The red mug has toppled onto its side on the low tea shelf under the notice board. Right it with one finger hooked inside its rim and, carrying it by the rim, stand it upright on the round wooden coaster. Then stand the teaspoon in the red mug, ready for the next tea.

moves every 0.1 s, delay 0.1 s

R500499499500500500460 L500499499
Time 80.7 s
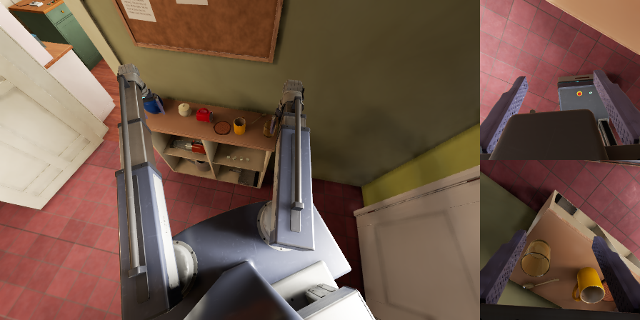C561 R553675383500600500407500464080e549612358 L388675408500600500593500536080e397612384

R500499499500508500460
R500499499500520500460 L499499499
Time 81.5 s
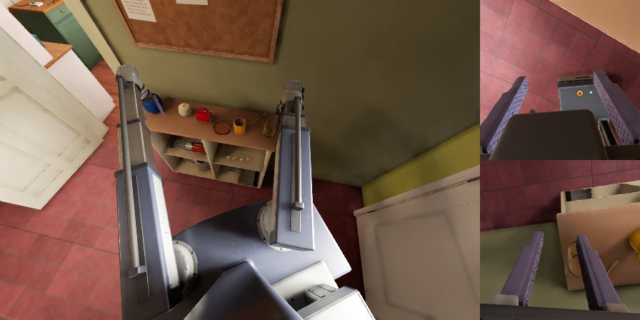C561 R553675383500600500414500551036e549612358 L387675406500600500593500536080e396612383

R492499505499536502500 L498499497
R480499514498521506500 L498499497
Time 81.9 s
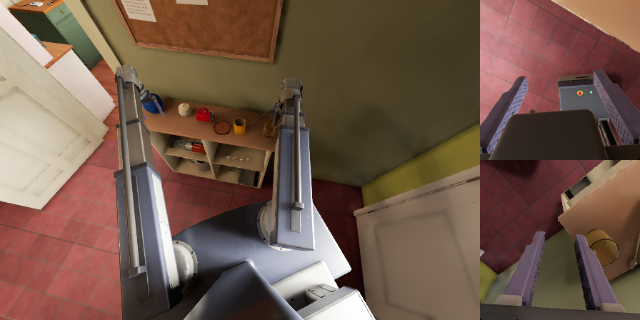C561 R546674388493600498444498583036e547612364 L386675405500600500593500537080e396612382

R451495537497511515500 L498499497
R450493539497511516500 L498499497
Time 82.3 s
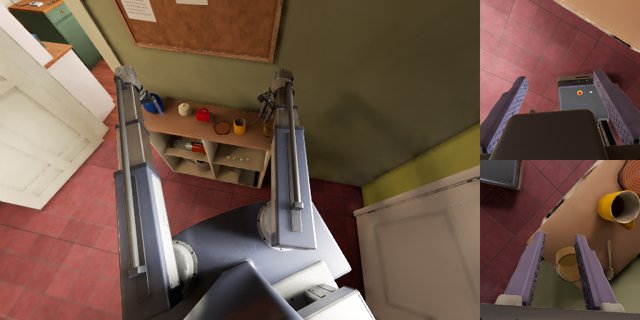C561 R528672402473596496458492590036e542612380 L386675404500600500593500537080e395612381

R450487538496511516500 L498499496
R451486538497511515500 L498499497500499500500
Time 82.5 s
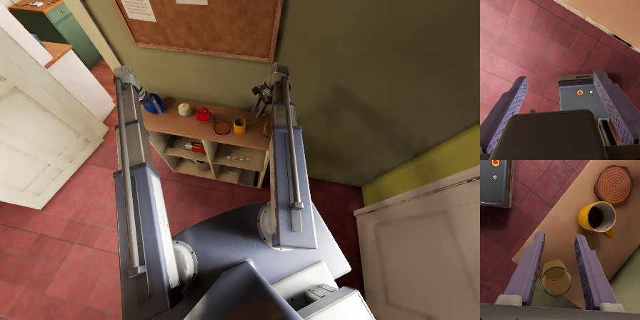C561 R518670410463593496466491594036e540612387 L385675404500600500593500537080e395612381

R451484538497511515500 L498499497
R452483537497511515500 L498499497
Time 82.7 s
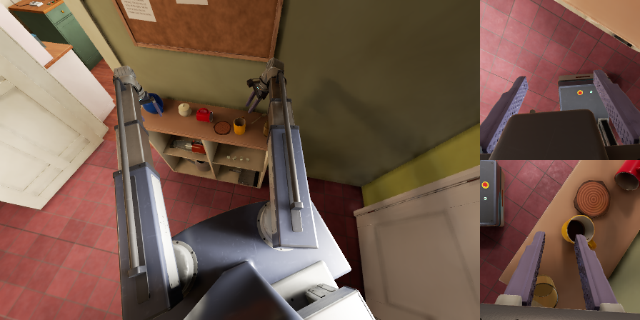C561 R511668416456590497472490595036e538612391 L385675403500600500592500538080e395612380

R452481538497512515500 L498499496
R452480538497512515500 L498499496
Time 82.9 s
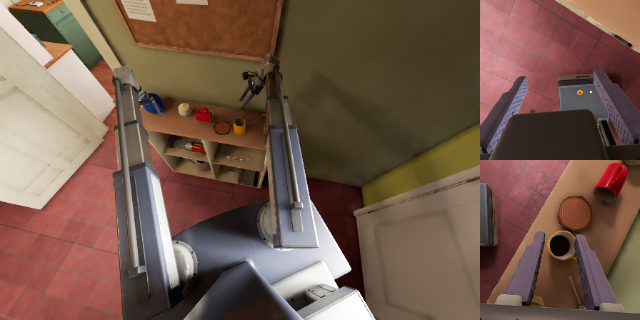C561 R501665423448585498480490597036e535612398 L385675403500600500592500538080e394612380

R452478538497511516500 L498499496
R453477537497511515500 L498499497
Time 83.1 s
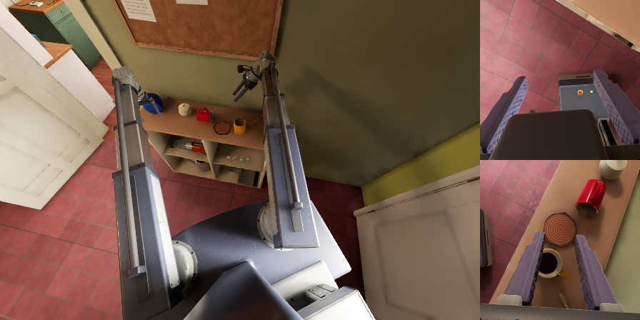C561 R490661432437578501491491599036e530612406 L384675402500600500592500538080e394612379

R454476538497511515500 L498499497500499500500
R454476538497511515500 L498498497
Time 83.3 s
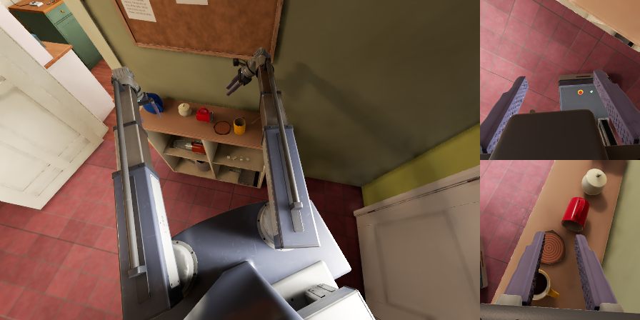C561 R483658438432573504497492600036e528612409 L384675402500600500592500538080e394612379

R455475537497511515500 L498498496
R455474537497511515500 L498499496
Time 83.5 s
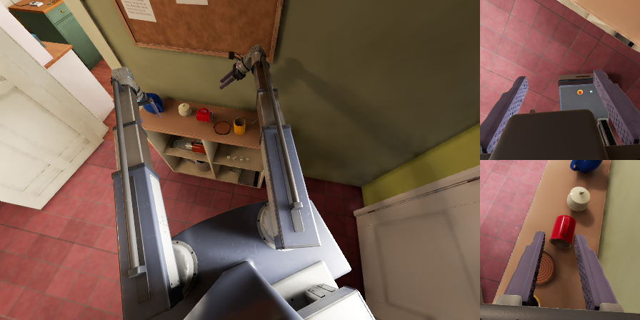C561 R474654446425566507505495600036e524612415 L384675401500600500592500539080e393612378

R461477532498510513500
R471482525499507510500 L499499498
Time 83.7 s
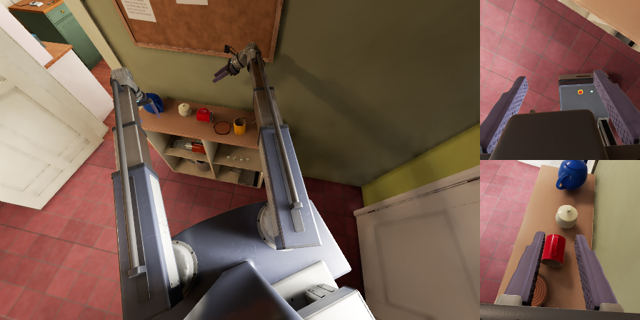C561 R464648454419558512514498599036e517612422 L383675401500600500592500539080e393612378

R483488514499504506500
R493493505 L500498498
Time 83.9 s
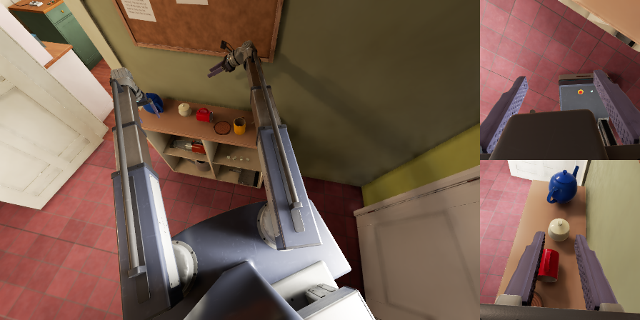C562 R460646458417554514517500599036e516612423 L383675401500600500592500539080e393612378

R499497500500501501500
hold
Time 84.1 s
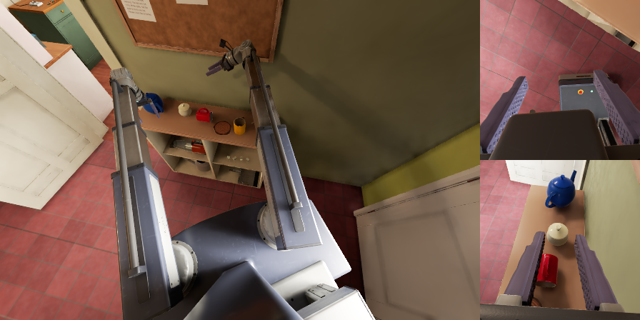C562 R459646458417553515517500598036e514612424 L383675401500600500592500539080e393612378

hold
hold
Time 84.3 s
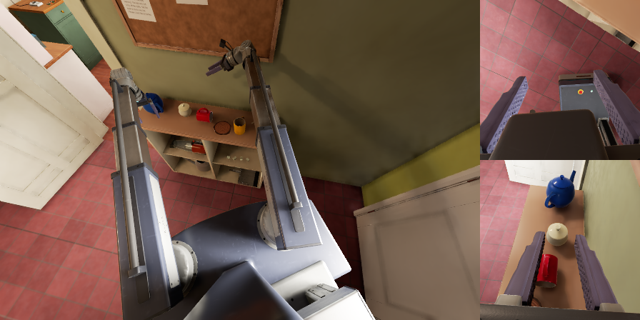C561 R459646458417553515518500598036e514612424 L383675400500600500592500539080e393612377

hold
R500498498
hold
R501498498
hold
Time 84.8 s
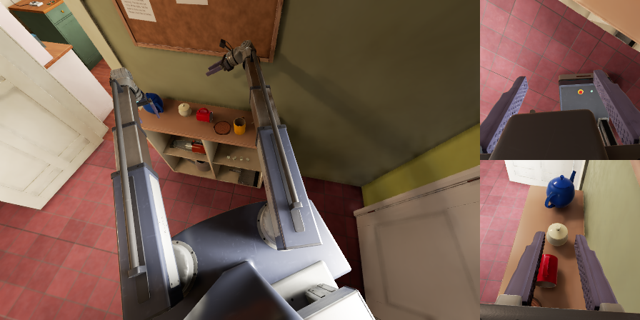C561 R459645458417553515518500598036e514612424 L383675401500600500592500539080e393612378

hold
hold
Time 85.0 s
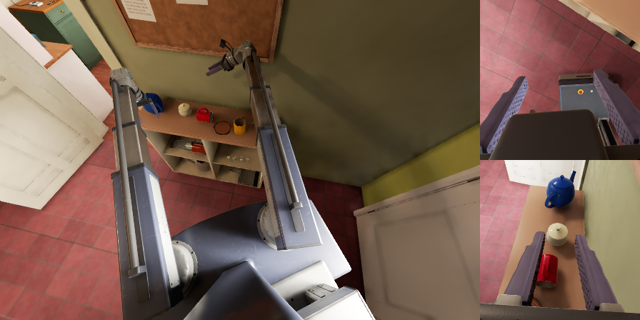C561 R460645458417553515518500598036e515612424 L383675401500600500592500539080e393612378

hold
R500501499 L500501499
R500504499e499505500 L500504499e500505499
R500509499e499510500 L500509499e500510499
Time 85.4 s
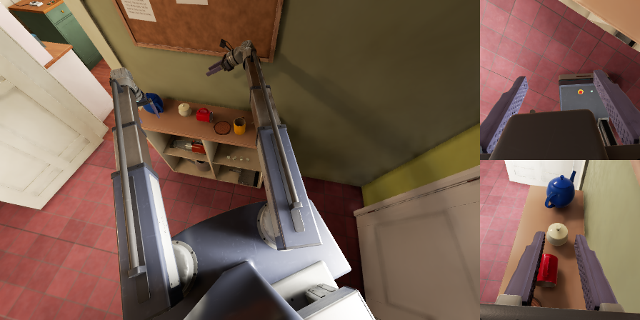C561 R460645458417553515518500598036e515612424 L383675401500600500592500539080e393612378

R500513499e500514500 L500513499e500514499
R500517499e500519500 L500518499e500519499
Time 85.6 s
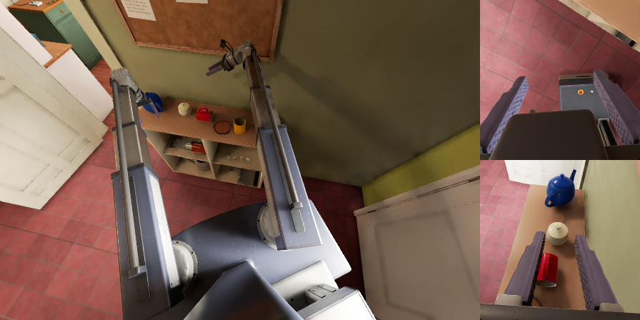C561 R459645458417553515518500598036e515613424 L383675401500600500592500539080e393613378

R500521499e500522500 L500521499e500522499
R500525499e499524500 L501525499e500524499
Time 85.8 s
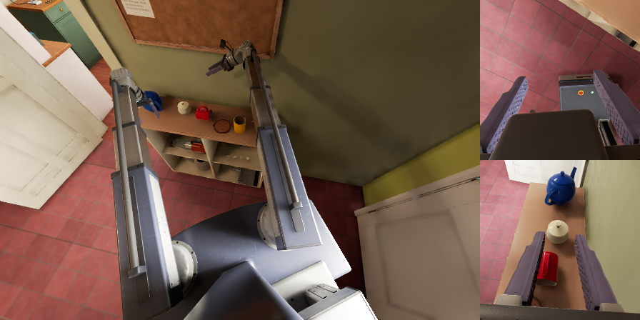C561 R459645458417553515518500598036e515612424 L383675401500600500592500539080e393612378

R500528499e498525500 L501528499e500525499
R500530499e497525500 L501531499e500525500
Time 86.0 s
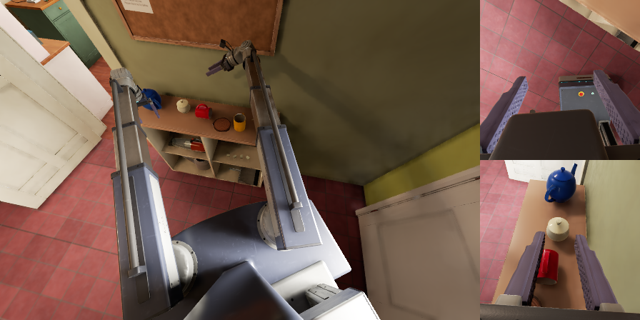C561 R459646458417554515518500598036e514613424 L383675400500600500592500539080e393613377

R500529499e498525500 L500531499e500525500
R500527499e499525500 L500530499e500525500
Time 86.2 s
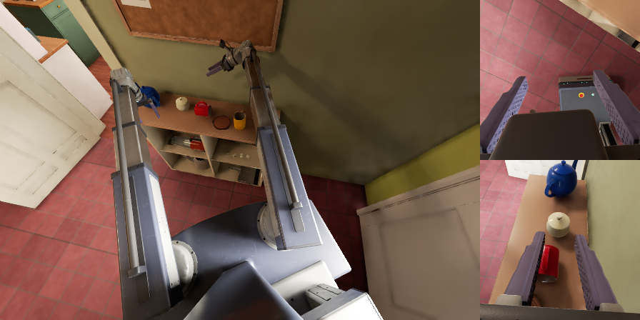C561 R459646458418555515518500598036e514613424 L383675400500600500592500539080e393613377

R500526499e500525500 L500530499e500525500
R501526499e500525500 L500530499e500525500
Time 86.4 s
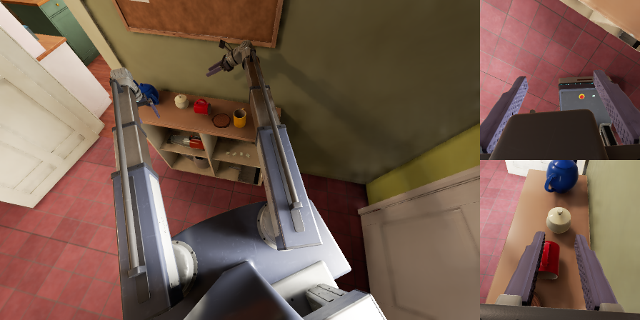C561 R459646458418555515518500598036e514612424 L383675400500600500592500539080e393612377

R501526499e500525500 L500530499e500525500
R501526499e500525499 L500530499e500525500
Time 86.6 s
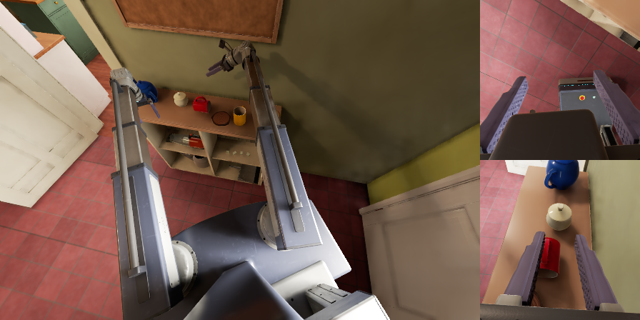C561 R459646458418555515518500598036e514613424 L383675400500600500592500539080e393613377

R500526498e500525500 L500530499e500525500
R500526499e500525500 L500529499e500525500
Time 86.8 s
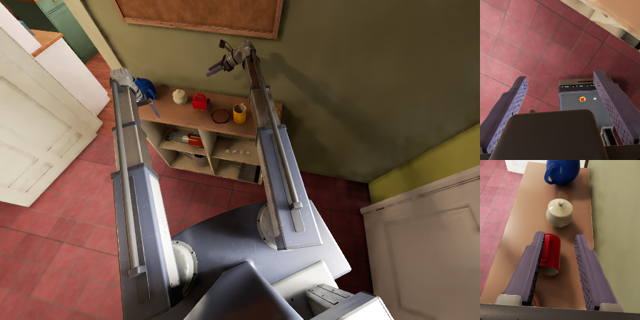C561 R459646458418555515518500598036e514613424 L383675400500600500592500539080e393613377

R500526499e499525500 L500530499e500525500
R500526499e499525500 L500530499e500525500
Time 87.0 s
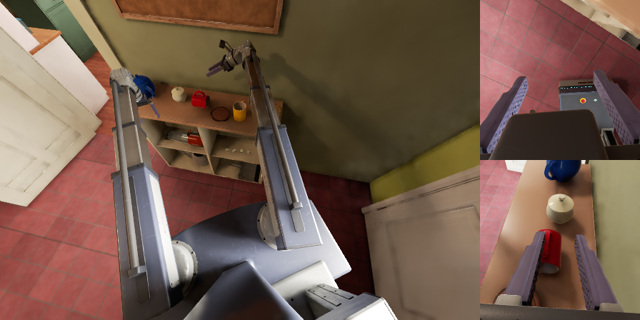C561 R459646458418555515518500598036e514613424 L383675400500600500592500539080e393613377

R500526499e499525500 L500530500e500525500
R500527499e499525500 L500530500e500525500
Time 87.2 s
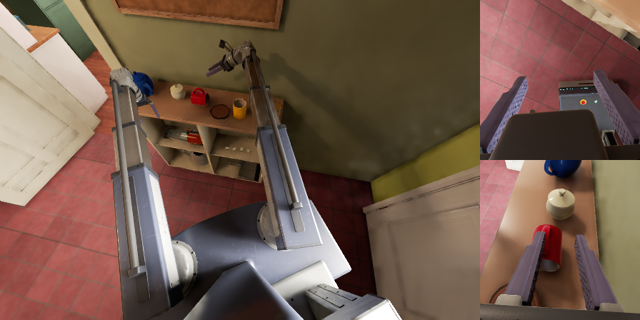C561 R459646458418555515518500598036e514612424 L383675400500600500592500539080e393612377

R500527499e499525500 L500531499e500525500
R500526499e500525500 L501530499e500525499
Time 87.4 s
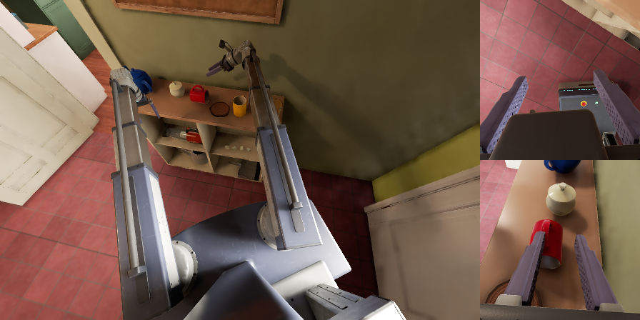C561 R459646458418555515518500598036e514613424 L383675401500600500592500539080e393613378

R500526499e500525500 L501530499e500525499
R501526499e500525500 L500530499e500525500
